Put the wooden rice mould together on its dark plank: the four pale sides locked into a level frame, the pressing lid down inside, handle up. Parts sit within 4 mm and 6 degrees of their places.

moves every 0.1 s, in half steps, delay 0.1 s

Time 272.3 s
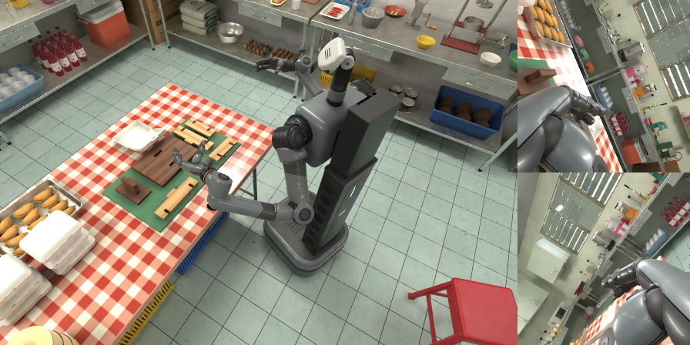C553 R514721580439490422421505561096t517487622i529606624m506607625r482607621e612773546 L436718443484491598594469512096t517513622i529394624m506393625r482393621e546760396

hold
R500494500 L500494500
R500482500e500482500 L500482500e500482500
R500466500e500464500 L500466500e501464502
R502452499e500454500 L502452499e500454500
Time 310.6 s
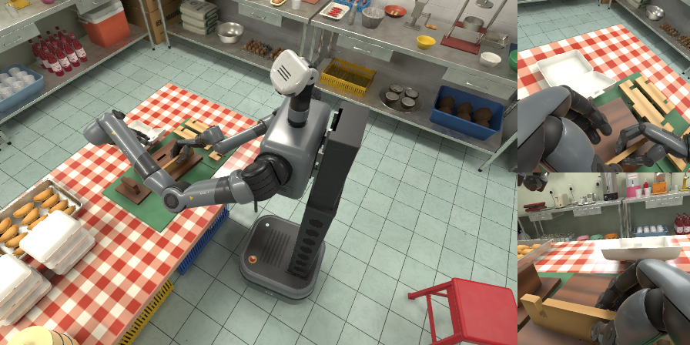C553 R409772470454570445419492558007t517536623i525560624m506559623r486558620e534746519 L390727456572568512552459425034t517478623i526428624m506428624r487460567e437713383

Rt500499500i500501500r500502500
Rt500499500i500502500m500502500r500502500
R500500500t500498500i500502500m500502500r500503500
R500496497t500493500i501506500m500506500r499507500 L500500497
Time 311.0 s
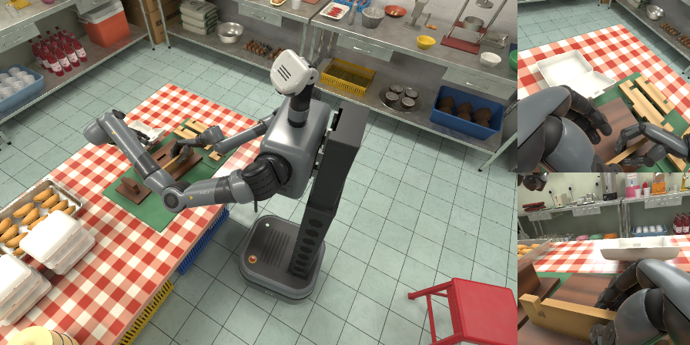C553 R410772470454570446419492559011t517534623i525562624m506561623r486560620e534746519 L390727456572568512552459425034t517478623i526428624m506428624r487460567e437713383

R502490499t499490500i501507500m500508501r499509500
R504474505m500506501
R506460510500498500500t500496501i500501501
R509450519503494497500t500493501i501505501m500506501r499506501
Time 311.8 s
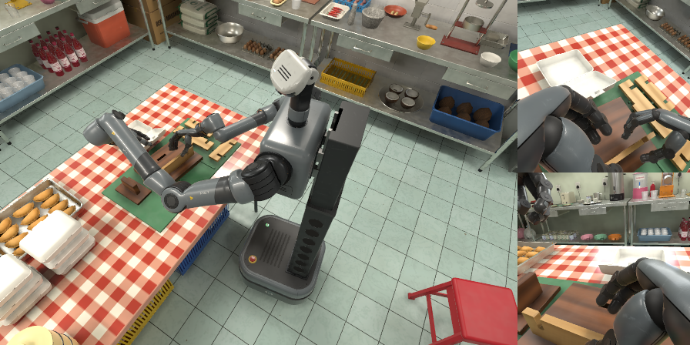C553 R412760477462575446414492550048t517515623i526579625m506579624r485579621e532734533 L390727456572568512552459425034t517478623i526428624m506428624r487460567e437713382

R500488548518472487500
R501490550517472485500
R500490551517472485500
R501490550518472487500
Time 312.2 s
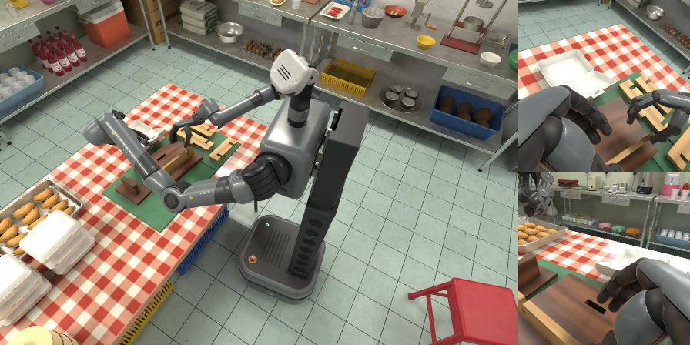C553 R413758486478583449406496533050t517513623i527580625m506580624r484580621e529720542 L390727456572568512552459425034t517478623i526428624m506428624r487460567e437713382

R501490547518472487500
R500490540514476488500
R501492528511482491500
R500496516506490495500
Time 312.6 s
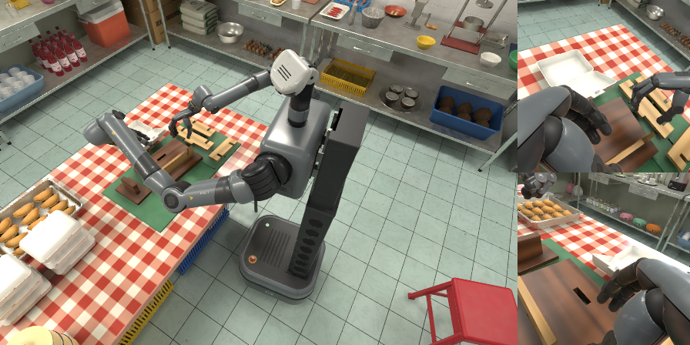C553 R413756496496590457401502513050t517513623i527580625m506580624r484580621e524706547 L390727456572568512552459425034t517478623i526428624m506428624r487460567e437713382

hold
hold
hold
Rt500499500i500502500
Rt500494501i501508501m500504501r500494498
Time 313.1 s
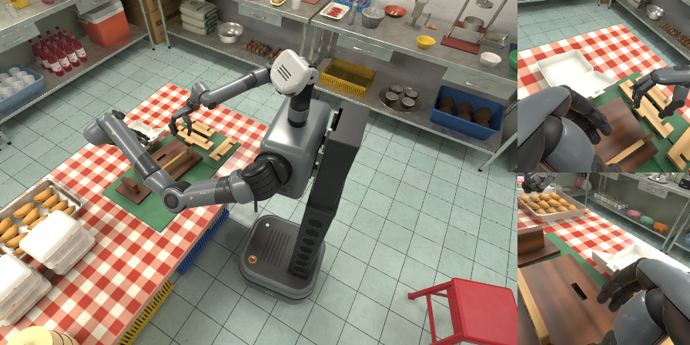C553 R414756498500591459400504509050t517513623i527580625m506580624r484580621e523704547 L390727456572568512552459425034t517478623i526428624m506428624r487460567e437713382

Rt500485501i502517501m500513502r502477488
Rt501479499i502519500m500521501r503465469
Rt501481498i502516498m500521499r502469457
Ri501509498r500485461
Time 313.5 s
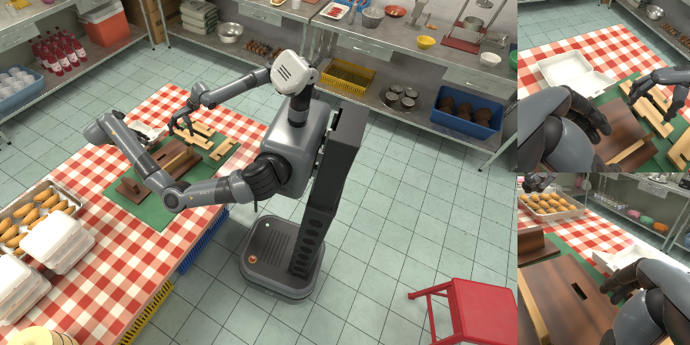C553 R414756498500591459401504509087t517495624i528600625m506598626r487548598e523704547 L390727456572568512552459425034t517478623i526428624m506428624r487460567e437713382

Rm500506499
hold
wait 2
Rr500501499 Lt500502500i500498501
Lt500509502i501489503m500494502r500501505
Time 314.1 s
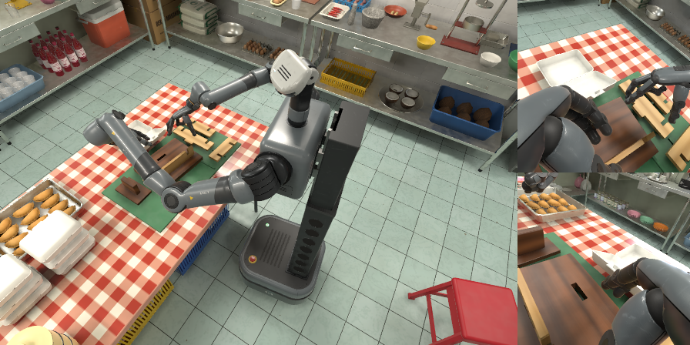C553 R414756498500591459401504509096t517487622i529605624m506607625r487540567e523704547 L390727456572568512552459425034t517478623i526428624m506428624r487460567e437713382

Lt500521501i502479502m500482502r500497528
Lt500525500i503473498m500477502r498468550
Lt500524497m500475499r496441545
Lt500515497i501488497m500482498r495445522
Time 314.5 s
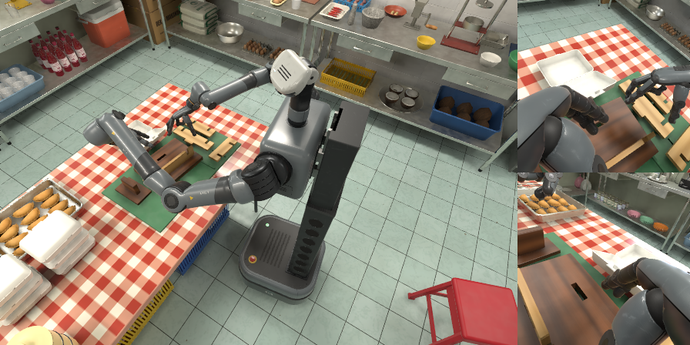C553 R414756498500591459401504509096t517487622i529605624m506607625r487541566e523704547 L390727456572568512552459425082t517502625i528402626m506407627r486444611e437713382

Lr497465503
Lr499484498
hold
hold
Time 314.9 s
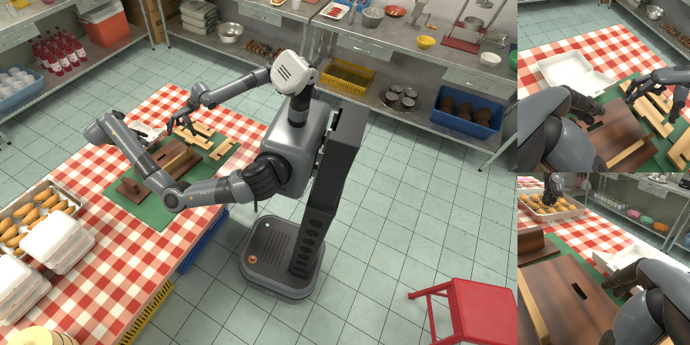C553 R414756498500591459401504509096t517487622i529605624m506607625r487541566e523704547 L390727456572568512552459425096t517513622i529394623m506393625r482395621e437713382

R500500506504492502500t500512502i499494501m500495500 L505496506502500509500t500495502i499505502m500505500r500505500
R498500515507482505500t500517502i499489501m500489500 L511492509503500519500t500490502i499511502m500511500r501512500
R497498524509474508500t499515501i499490500m500488500 L515488511505500527500t500488501i499511501m500511500r501512500
R497496527512468508500t499505500i499493499m500488500 L520486514508502530500t500489501i499510500m500511500r501512500
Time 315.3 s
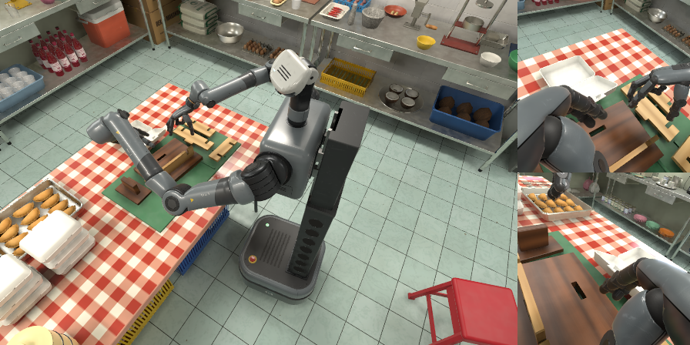C553 R413756501502593463400501498075t517503624i528593626m506597625r487541566e523703548 L391726458563576514556468424085t517505623i528405625m506403625r483404621e439716380

R497498527512464508500t500504500i499494499m500495500 L523486514508502533500t500493500i499509499m500511500r501512500
R495498528512464508500i500497500m500495500 L522488516508500533500i499510500m500512500r501512500
R494498529512464508500t500501500i500501500m500499500 L522488516509500535500t500497499i499511500m500512500r501512500
R494498529512464508500t500507500i500499500m500496500r500500499 L522486516509502535500t500491500i499511500m500512500r501512500
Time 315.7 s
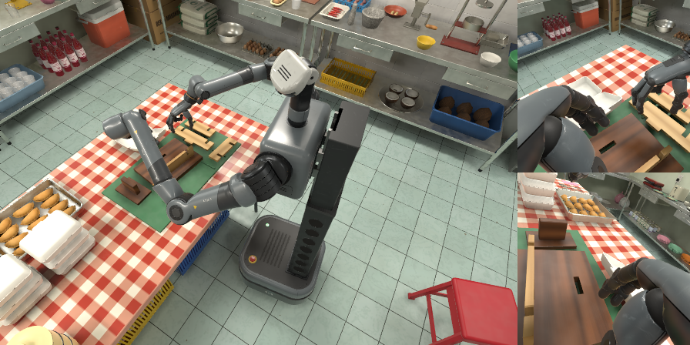C553 R413756508505596473404497471067t517506624i527589625m506590625r487541566e520700547 L395723461542589519561488422063t517497624i527417625m506417625r484419621e442722374

R497498530512464508500t500500499m500498500r500499500 L523486514508502533500t500490500i499511500m500511500r500505500
R497500530512464508500t500504500m500497500e481496493 L523488514508500533500t500491500i500505500m500506500r500504500
R497500530512464508500t500497500i500499500m500499500r500500501e481494493 L522488516509500535500t500491500i500504500m500503500
R497502530514466507500 L522488516509500535500t500499499i500503499m500502499r500502500
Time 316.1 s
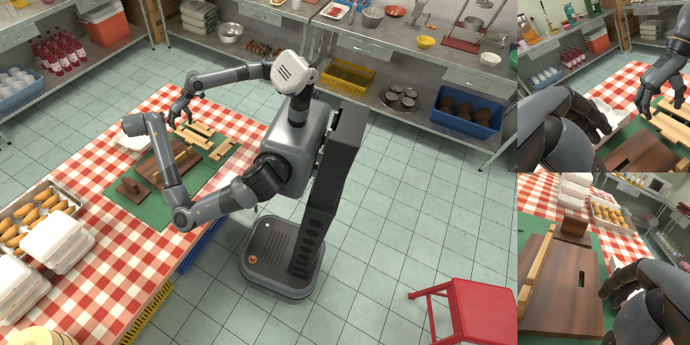C553 R412756514505598483416495446061t517509624i527588625m506587625r487540567e517700546 L399721464518595525561509421041t517485624i526427625m506427625r485427621e446727370

R497516530514466507500 L522490516509502535500t501489498i499509498m500504499
R497534530512464508500 L522490516508502533500t500496500i500500499m500500499
R495552531514464509500 L522490516508500533500t500493499i500502500m500501500
R497564530512466508500 L522490516509500532500t499500500i500496501m500498500
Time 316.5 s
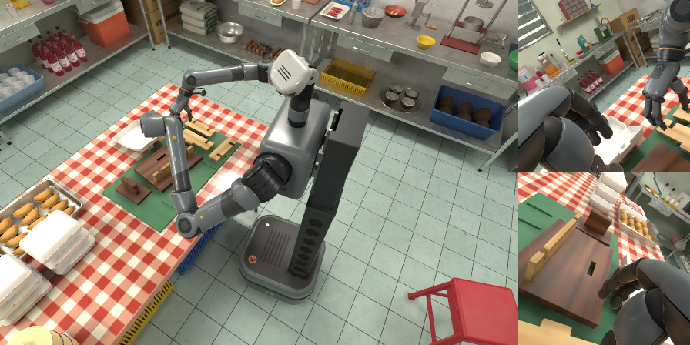C553 R411761520503600492431497428064t517507624i527587625m506587625r487540567e513702544 L402718467497595530557526422032t517478623i526431624m506429624r485427621e448730368

R497562524511472506500 L519492513508502527500m500499501
R497550518508478506500 L515494508506502522500
R501528510505488503500
R501508504503496500500 L504500502
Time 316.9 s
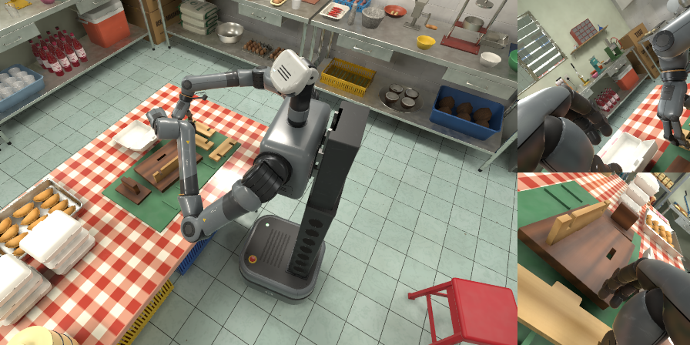C553 R411773525499600499446499416064t517507624i527587625m506587625r487540567e508707539 L405717470479591535550540423033t517478623i526428625m506428625r485428621e452734365

L501500502500500500500
hold
R500502497 L501500502501500502500
R500512497 L512500511502500509500
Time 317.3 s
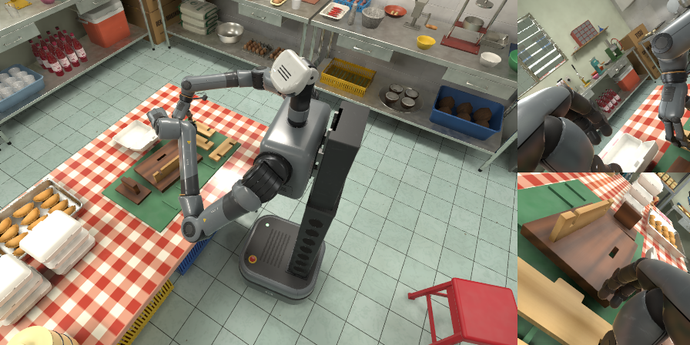C553 R411773526500600500446500416064t517507624i527587625m506587625r487540567e507707539 L406717470479591535550541423033t517478623i526428625m506428625r485428621e452734365

R499522496 L528502523503500519500
R497530497500500503500 L543504537505500527500
R497534497 L551504546509500535500
R499530498 L556508549509500537500
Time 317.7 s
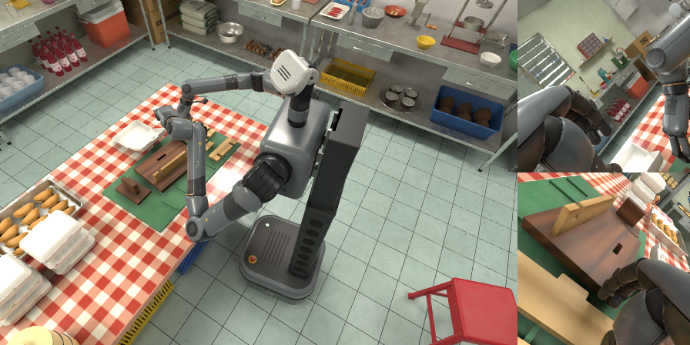C553 R410780525499600500447499416064t517507624i527587625m506587625r487540567e506710537 L413717478462584539541553425033t517478623i526428625m506428625r485428621e457739368

R499524498t500502500i500498500m500497500 L558514548509502537500
R500514500t500504500i500496500m500495500 L555526547509502537500
R502508499t500504500i500496500m500495500 L555538547509500537500
Rt500504500i500496500m500495500 L555544547509500537500
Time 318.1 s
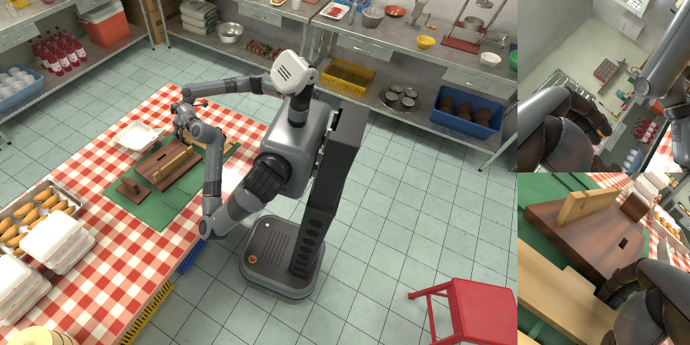C553 R410783525499600500446499416059t517509624i527585625m506583625r487540567e505712535 L423721487443570544526565429033t517478623i526428625m506428625r485428621e464745371

Rt500504500i500495500m500495500 L551546546509500535500
Rt500504500i500495500m500495500 L542540538507502529500
R499502498t500499500i500495500m500500499 L529530527504502520500
Rt500501500i500499500m500499500 L513518515504500510500
